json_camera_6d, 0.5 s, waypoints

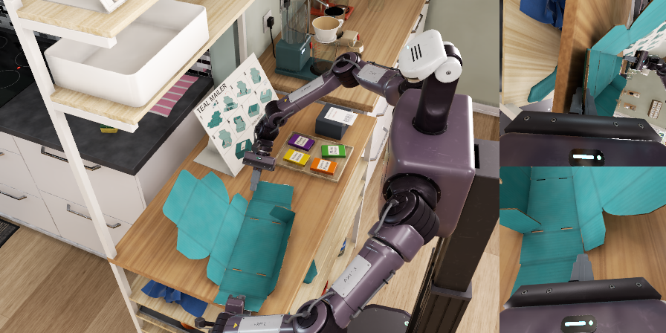R 13 74 1826, -23 97 8, -95 -25 21, 0. L -25 400 1536, 19 -24 95, 9 -96 -26, 2. Base. Camera 1374, -5 -71 -70
{"right": {"position": [0.013, 0.074, 1.826], "rotation": [-0.219, 0.027, -0.975, -0.947, -0.246, 0.206], "gripper": 0.000}, "left": {"position": [-0.025, 0.400, 1.536], "rotation": [-0.977, -0.136, 0.163, 0.090, -0.961, -0.263], "gripper": 0.002}, "base": [0.000, 0.000, 0.000]}

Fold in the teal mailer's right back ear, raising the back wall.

{"right": {"position": [-0.043, 0.115, 1.822], "rotation": [-0.219, 0.029, -0.975, -0.947, -0.246, 0.205], "gripper": 0.000}, "left": {"position": [-0.027, 0.402, 1.536], "rotation": [-0.977, -0.137, 0.163, 0.091, -0.961, -0.263], "gripper": 0.000}, "base": [0.000, 0.000, 0.000]}
